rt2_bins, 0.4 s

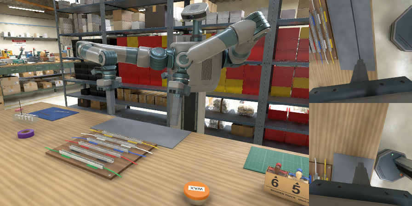R 330 -510 47, 1 1 -100, -80 60 0, 0. L 531 -238 47, 21 -17 -96, -77 58 -28, 0. Camera 1369 -420 350, -96 11 -25, 12 99 -1

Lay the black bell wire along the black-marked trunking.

0 175 134 129 120 116 131 255 171 137 128 109 103 132 255
